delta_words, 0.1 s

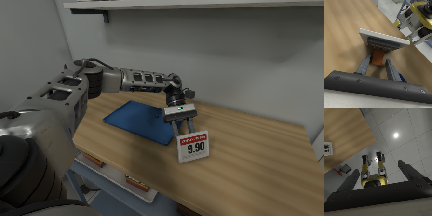R 289 64 6, 0 100 0, 71 0 -71, 110. L 80 359 376, 22 68 -70, -95 0 -30, 44. Base. Head 45 32. Camera 1231, 0 52 85, 100 0 0

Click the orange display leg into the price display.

R right 0 L left 4 up 30 away 14 tipaway 2 open 40 B500500500 E499499
